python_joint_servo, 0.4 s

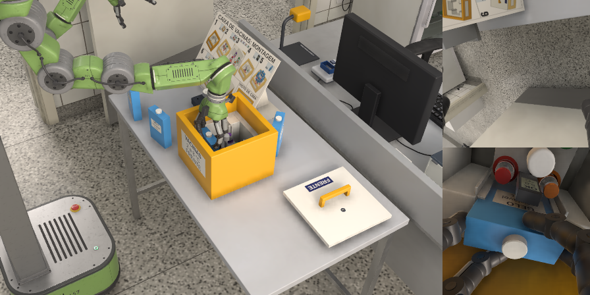R joints 22 20 51 23 41 -127 96, 536 -404 163, -17 -1 -99, 28 -96 -3, 45, tips 19 -48 146, 18 13 145, -18 46 147, -18 -15 146. L joints 0 -9 45 102 133 129 120, 562 197 328, 58 0 -81, -79 23 -56, 126, tips 18 74 147, 18 -74 147, -18 -74 147, -18 74 147. Torso joints 784. Base. Camera -122 -1559 1355, 38 62 -68, 86 -51 1
right.servo_j([0.389, 0.348, 0.885, 0.399, 0.716, -2.224, 1.680])
right.gripper.move(0.045)
right.move_thumb(0.019, -0.048, 0.146)
right.move_index(0.018, 0.013, 0.145)
right.move_middle(-0.018, 0.046, 0.147)
right.move_ring(-0.018, -0.015, 0.146)
left.servo_j([-0.002, -0.149, 0.779, 1.786, 2.328, 2.252, 2.098])
left.gripper.move(0.126)
left.move_thumb(0.018, 0.074, 0.147)
left.move_index(0.018, -0.074, 0.147)
left.move_middle(-0.018, -0.074, 0.147)
left.move_ring(-0.018, 0.074, 0.147)
torso.move(0.784)
base.move(0.000, 0.000, 0.000)

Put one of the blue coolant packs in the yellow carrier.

right.servo_j([0.389, 0.351, 0.879, 0.394, 0.713, -2.224, 1.682])
right.gripper.move(0.030)
right.move_thumb(0.019, -0.034, 0.146)
right.move_index(0.019, 0.009, 0.144)
right.move_middle(-0.017, 0.028, 0.145)
right.move_ring(-0.017, -0.010, 0.144)
left.servo_j([-0.002, -0.148, 0.779, 1.785, 2.328, 2.252, 2.098])
